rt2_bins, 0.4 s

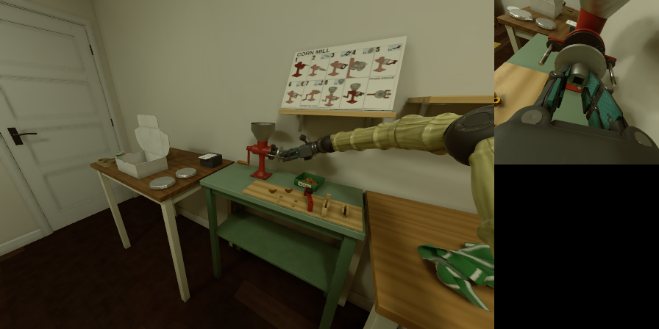R 1022 -137 1006, 42 80 -42, 89 -46 1, 31. Camera 143 7 1285, 93 7 -36, 8 -100 0

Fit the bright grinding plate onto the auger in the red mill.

0 131 133 130 126 128 126 255
